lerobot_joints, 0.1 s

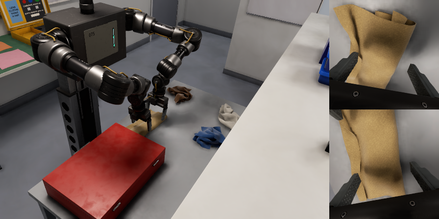R joints 86 5 -117 110 -56 -16 102, 385 -13 57, 0 17 -99, 100 -1 0, 98. L joints 84 21 -116 117 -57 -18 91, 391 106 56, -1 -17 -98, 100 -1 0, 98. Torso joints 795. Base. Camera 1002 -835 941, -40 69 -60, 83 55 7
{"right_j1.pos": 85.6, "right_j2.pos": 4.8, "right_j3.pos": -117.1, "right_j4.pos": 110.4, "right_j5.pos": -55.5, "right_j6.pos": -15.6, "right_j7.pos": 101.8, "right_grip.pos": 89, "left_j1.pos": 83.9, "left_j2.pos": 20.8, "left_j3.pos": -115.7, "left_j4.pos": 117.5, "left_j5.pos": -56.9, "left_j6.pos": -17.7, "left_j7.pos": 90.9, "left_grip.pos": 89, "t1.pos": 795.1, "forward.pos": 0.0, "left.pos": 0.0, "turn_left.pos": 0.0}

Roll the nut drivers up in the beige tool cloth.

{"right_j1.pos": 84.6, "right_j2.pos": 4.8, "right_j3.pos": -117.5, "right_j4.pos": 109.4, "right_j5.pos": -55.0, "right_j6.pos": -16.2, "right_j7.pos": 100.8, "right_grip.pos": 89, "left_j1.pos": 83.0, "left_j2.pos": 20.6, "left_j3.pos": -116.0, "left_j4.pos": 116.8, "left_j5.pos": -56.4, "left_j6.pos": -18.8, "left_j7.pos": 89.6, "left_grip.pos": 89, "t1.pos": 795.0, "forward.pos": 0.0, "left.pos": 0.0, "turn_left.pos": 0.0}
